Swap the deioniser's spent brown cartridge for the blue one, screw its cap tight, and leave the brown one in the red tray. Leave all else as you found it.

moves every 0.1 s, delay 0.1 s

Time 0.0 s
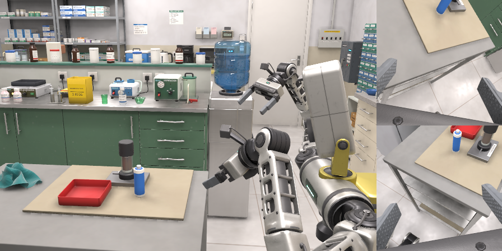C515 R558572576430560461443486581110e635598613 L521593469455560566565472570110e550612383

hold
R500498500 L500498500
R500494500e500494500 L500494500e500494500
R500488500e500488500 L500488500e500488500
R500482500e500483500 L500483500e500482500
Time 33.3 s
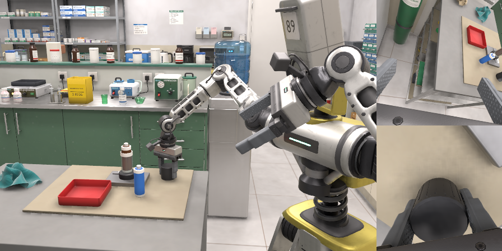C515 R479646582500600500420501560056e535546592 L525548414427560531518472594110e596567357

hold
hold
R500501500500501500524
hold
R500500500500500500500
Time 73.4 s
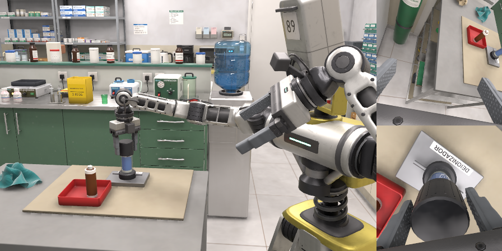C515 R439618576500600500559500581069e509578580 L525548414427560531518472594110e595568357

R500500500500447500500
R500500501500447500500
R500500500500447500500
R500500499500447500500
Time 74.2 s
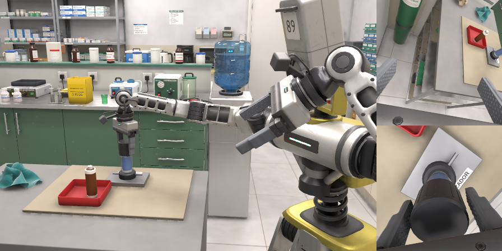C515 R439618576500600500421500561069e510578581 L525548414427560531518472594110e595568357

R500500500500449499460
R500500500500465499460
R500500500500485500460
R499500500500515500490
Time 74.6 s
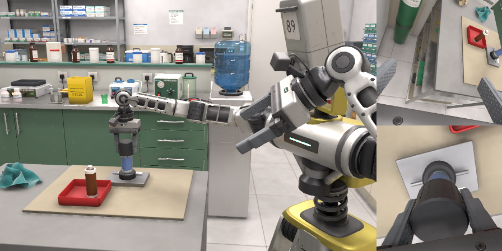C515 R439617576500600500400500505056e510578580 L525548414427560531518472594110e595568357

R499500500500541500490
R499501500500554500490
R500501500500557500500
R500501500500557501500
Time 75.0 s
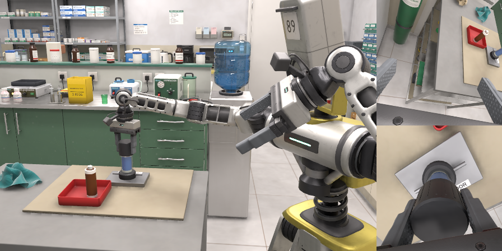C515 R439618576500600500419500558056e509578580 L526548414427560531518472594110e595567357

R500501500500556501500
R500501500500556501500
R499501500500556501500
R499501500500556501500
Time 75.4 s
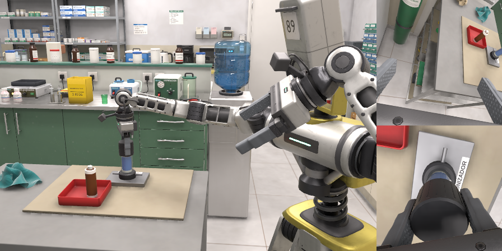C515 R439618576500600500487500599056e509578580 L525548414427560531518472594110e595568357

R500501500500556501500
R500501500500556501500
R500501500501556501500
R500501500501556501500
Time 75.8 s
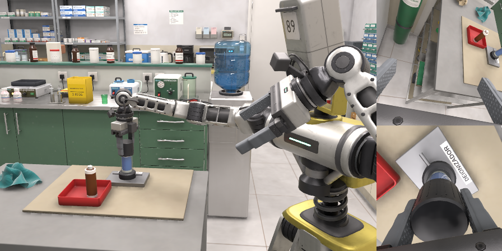C515 R439618576500600499564500577056e509579580 L525548414427560531518472594110e595568357

R499502500501555501500
R499502500501555501500
R499502500501555501500
R499502500501550501500
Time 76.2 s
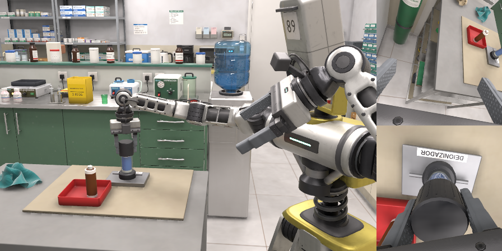C515 R439618576500600499600500507056e509579580 L526548414427560531518472594110e595568357

R499502500501543500500
R499502500501536500500
R499502500501530500500
R499502500501525500500
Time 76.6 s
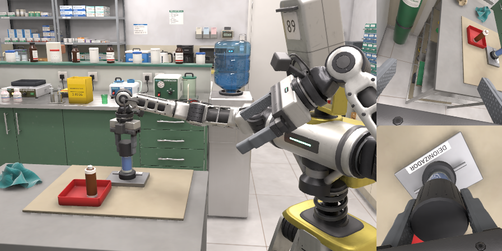C515 R439618576500600499587499451056e509580580 L526548414427560531518472594110e595568357

R499502500501521500500
R500502501500520500500
R500502501500518500500
R500501501500513500500
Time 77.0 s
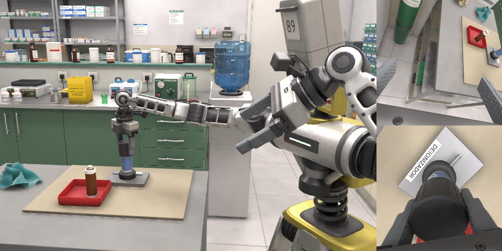C515 R439618576500600500572500430056e509580579 L525548414427560531518472594110e595568357

hold
hold
R500501501500504500529
hold
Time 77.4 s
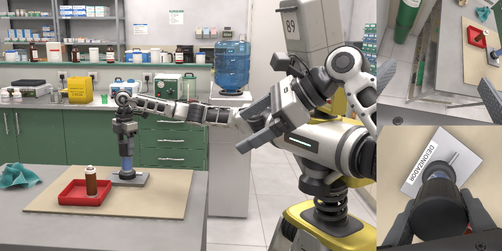C515 R439618576500600500568500427058e509580579 L525548414427560531518472594110e595568357

hold
hold
R500498500
R500488500
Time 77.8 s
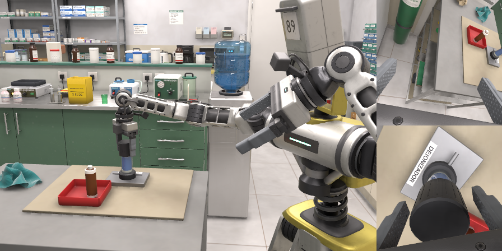C515 R439618576500600500566500425085e509580579 L525548414427560531518472594110e595567357

R500476500501499501505
R500465500503495506500
R499460500505491511508
R501461500508486515500
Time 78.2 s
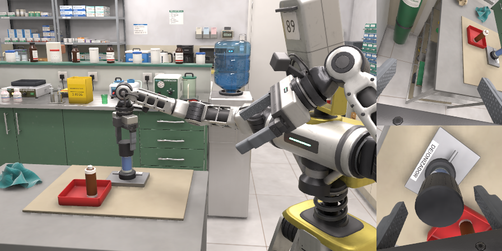C515 R439607576494600503569506428098e510577581 L525548414427560531518472594110e595567357

R504467498511482518508
R510473496513482519500
R515477494513483518504
R518485492512486514500
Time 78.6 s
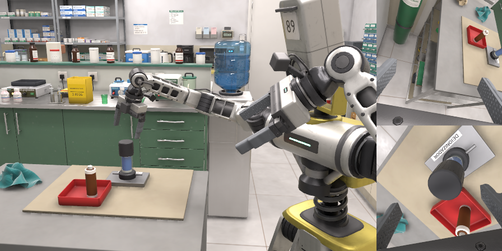C515 R442594575467593514578536449110e526564592 L525548414427560532518472594110e595568357

R517492492509489509500e532477511
R510497495504494505500
hold
hold
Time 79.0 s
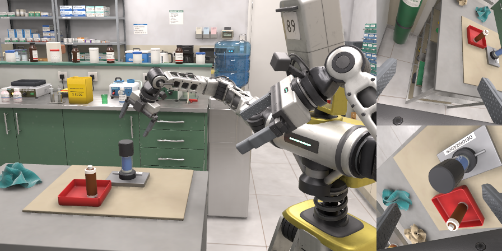C515 R447590573453586519579550464110e535558595 L525548414427560532518472594110e595567357

hold
hold
hold
hold
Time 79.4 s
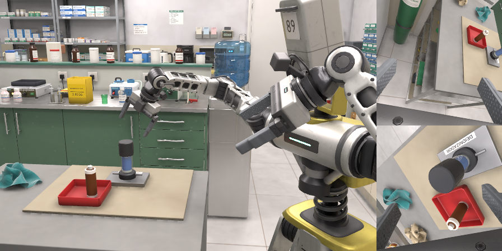C515 R447590573453587519579550464110e535558595 L525548414427560531518472594110e595567357

hold
hold
hold
hold
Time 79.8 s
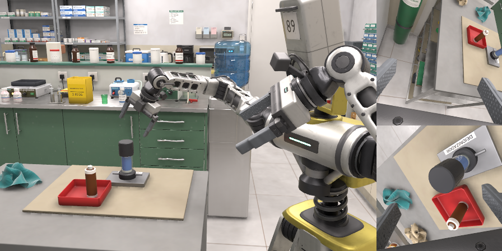C515 R447590573454587519579550464110e535558595 L525548414427560531518472594110e595567357

hold
hold
hold
hold
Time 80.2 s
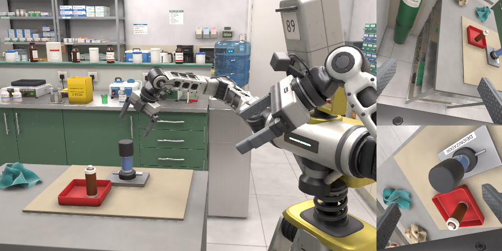C515 R447590573454587519579550464110e535558595 L525548414427560531518472594110e595567357

done
